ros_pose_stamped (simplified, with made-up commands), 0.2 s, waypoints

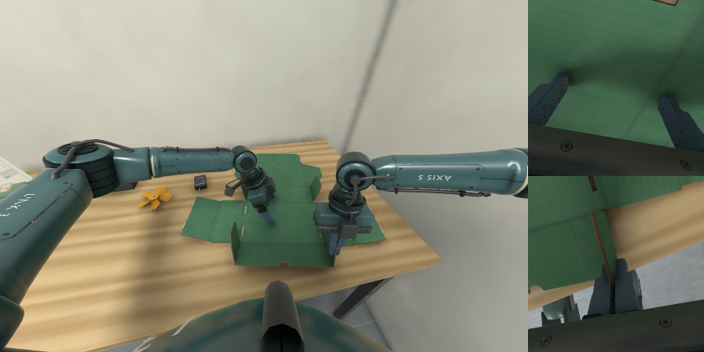R 337 -149 63, -23 -1 -97, 2 -100 1, 2. L 492 7 18, 1 -39 -92, 100 3 0, 100. Base. Head 4 40. Camera 112 5 473, 76 5 -64, 7 -100 0
right_pose: {position: {x: 0.3370, y: -0.1488, z: 0.0630}, orientation: {x: 0.993, y: 0.011, z: -0.115, w: 0.004}}
right_gripper: {position: 0.0022}
left_pose: {position: {x: 0.4916, y: 0.0069, z: 0.0178}, orientation: {x: 0.684, y: 0.702, z: -0.137, w: 0.143}}
left_gripper: {position: 0.0998}
base: {forward: 0.0000, left: 0.0000, turn_left: 0.000}
head: {pan: 0.069, tilt: 0.701}

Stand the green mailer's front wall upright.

right_pose: {position: {x: 0.3684, y: -0.1469, z: 0.0732}, orientation: {x: 0.975, y: -0.001, z: -0.222, w: 0.000}}
right_gripper: {position: 0.0000}
left_pose: {position: {x: 0.4878, y: 0.0089, z: 0.0046}, orientation: {x: 0.692, y: 0.697, z: -0.137, w: 0.132}}
left_gripper: {position: 0.1002}
